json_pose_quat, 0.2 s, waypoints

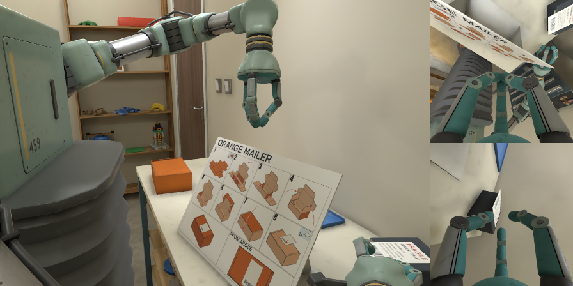R 638 -37 110, 61 77 -21, 42 -8 90, 31, tips 0 -24 147, 20 12 147, -20 12 146. L 479 171 346, -8 -24 -97, 99 -16 -4, 0, tips 0 7 146, 6 -4 147, -7 -4 147. Base. Camera 270 -461 451, 17 96 -23, 98 -18 -2
{"right": {"position": [0.638, -0.037, 0.110], "rotation": [0.087, 0.394, 0.672, 0.621], "gripper": 0.031, "thumb": [0.000, -0.024, 0.147], "index": [0.020, 0.012, 0.147], "middle": [-0.020, 0.012, 0.146]}, "left": {"position": [0.479, 0.171, 0.346], "rotation": [0.066, 0.753, 0.646, -0.111], "gripper": 0.000, "thumb": [0.000, 0.007, 0.146], "index": [0.006, -0.004, 0.147], "middle": [-0.007, -0.004, 0.147]}, "base": [0.000, 0.000, 0.000]}

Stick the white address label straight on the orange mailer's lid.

{"right": {"position": [0.653, -0.040, 0.093], "rotation": [0.148, 0.341, 0.673, 0.639], "gripper": 0.032, "thumb": [0.000, -0.024, 0.146], "index": [0.021, 0.012, 0.146], "middle": [-0.021, 0.012, 0.146]}, "left": {"thumb": [0.000, 0.004, 0.145], "index": [0.001, -0.001, 0.144], "middle": [-0.002, -0.002, 0.144]}}
